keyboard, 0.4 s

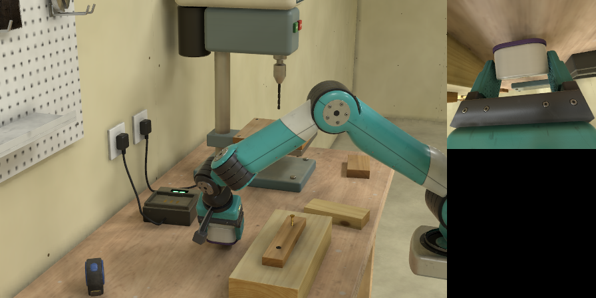R -4 680 1420, 10 88 46, -97 -2 26, 71. Camera 741, 0 32 95, 100 0 0

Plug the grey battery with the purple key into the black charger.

> d2 r18 w5 k15 e1 j5 x10
